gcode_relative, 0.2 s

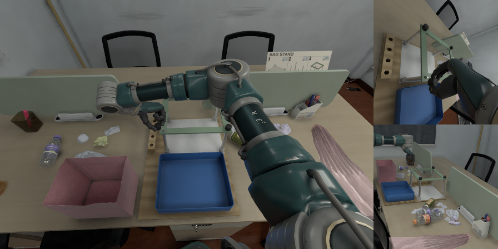R 545 -95 1000, -28 -18 -94, 54 -84 0, 19, tips 15 28 124, 24 63 126, 7 63 125, -10 41 60, -22 40 55. Base. Head -24 49. Camera 126 -34 1477, 60 -27 -76, -41 -91 0

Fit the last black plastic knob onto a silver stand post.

G91 G1 X4.5 Y-7.0 Z1.9 A0.1 B0.0 C-7.0 S4.3
